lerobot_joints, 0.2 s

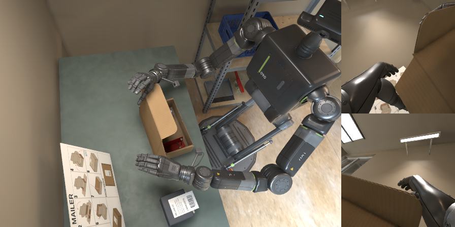R joints 26 12 -1 89 120 -29 -91, 620 -168 1118, 82 56 -13, 12 5 99, 90, tips 15 -5 125, 21 99 126, 4 99 125, -13 99 122, -27 100 105. L joints 50 25 -45 71 -72 14 121, 684 69 1017, 61 -52 -60, -46 38 -80, 90, tips 15 6 125, 21 -99 126, 4 -99 126, -13 -100 121, -28 -99 105. Torso joints 332. Base. Camera 802 310 1960, -28 -37 -88, -89 45 9
{"right_j1.pos": 26.4, "right_j2.pos": 12.5, "right_j3.pos": -0.9, "right_j4.pos": 89.4, "right_j5.pos": 120.3, "right_j6.pos": -29.0, "right_j7.pos": -90.7, "right_grip.pos": 93, "right_thumb_x.pos": 15.3, "right_thumb_y.pos": -5.5, "right_thumb_z.pos": 124.7, "right_index_x.pos": 20.9, "right_index_y.pos": 99.4, "right_index_z.pos": 125.7, "right_middle_x.pos": 3.8, "right_middle_y.pos": 99.1, "right_middle_z.pos": 125.1, "right_ring_x.pos": -12.9, "right_ring_y.pos": 99.4, "right_ring_z.pos": 121.6, "right_little_x.pos": -27.5, "right_little_y.pos": 99.8, "right_little_z.pos": 104.8, "left_j1.pos": 50.1, "left_j2.pos": 25.4, "left_j3.pos": -45.1, "left_j4.pos": 71.2, "left_j5.pos": -71.5, "left_j6.pos": 13.9, "left_j7.pos": 120.6, "left_grip.pos": 94, "left_thumb_x.pos": 14.8, "left_thumb_y.pos": 6.2, "left_thumb_z.pos": 124.7, "left_index_x.pos": 21.1, "left_index_y.pos": -98.9, "left_index_z.pos": 125.8, "left_middle_x.pos": 4.2, "left_middle_y.pos": -99.2, "left_middle_z.pos": 125.7, "left_ring_x.pos": -12.8, "left_ring_y.pos": -99.7, "left_ring_z.pos": 121.3, "left_little_x.pos": -27.5, "left_little_y.pos": -99.2, "left_little_z.pos": 105.1, "t1.pos": 331.8, "forward.pos": 0.0, "left.pos": 0.0, "turn_left.pos": 0.0}

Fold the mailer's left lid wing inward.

{"right_j1.pos": 25.8, "right_j2.pos": 11.3, "right_j3.pos": 0.2, "right_j4.pos": 89.1, "right_j5.pos": 120.5, "right_j6.pos": -29.5, "right_j7.pos": -92.3, "right_grip.pos": 94, "right_thumb_x.pos": 15.5, "right_thumb_y.pos": -5.8, "right_thumb_z.pos": 125.1, "right_index_x.pos": 20.9, "right_index_y.pos": 99.4, "right_index_z.pos": 125.7, "right_middle_x.pos": 3.8, "right_middle_y.pos": 99.1, "right_middle_z.pos": 125.0, "right_ring_x.pos": -12.9, "right_ring_y.pos": 99.6, "right_ring_z.pos": 121.6, "right_little_x.pos": -27.4, "right_little_y.pos": 99.9, "right_little_z.pos": 105.0, "left_j1.pos": 50.1, "left_j2.pos": 25.3, "left_j3.pos": -45.0, "left_j4.pos": 71.1, "left_j5.pos": -71.5, "left_j6.pos": 13.9, "left_j7.pos": 120.5, "left_grip.pos": 94, "left_thumb_x.pos": 14.9, "left_thumb_y.pos": 5.7, "left_thumb_z.pos": 124.1, "left_index_x.pos": 21.0, "left_index_y.pos": -98.5, "left_index_z.pos": 125.7, "left_middle_x.pos": 4.3, "left_middle_y.pos": -99.4, "left_middle_z.pos": 125.7, "left_ring_x.pos": -12.7, "left_ring_y.pos": -99.9, "left_ring_z.pos": 121.3, "left_little_x.pos": -27.5, "left_little_y.pos": -99.3, "left_little_z.pos": 105.3, "t1.pos": 331.9, "forward.pos": -0.2, "left.pos": 0.0, "turn_left.pos": 0.0}
